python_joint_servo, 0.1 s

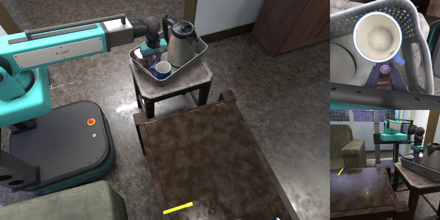R joints -7 82 85 0 -82 -83, 645 75 565, 0 0 -100, -100 0 0, 26. Torso joints 396. Camera 426 -683 1432, 18 48 -86, 94 -35 0
arm.servo_j([-0.127, 1.433, 0.085, -0.005, -1.431, -1.441])
arm.gripper.move(0.026)
torso.move(0.396)

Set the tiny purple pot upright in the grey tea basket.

arm.servo_j([-0.127, 1.430, 0.086, -0.005, -1.429, -1.441])
arm.gripper.move(0.038)
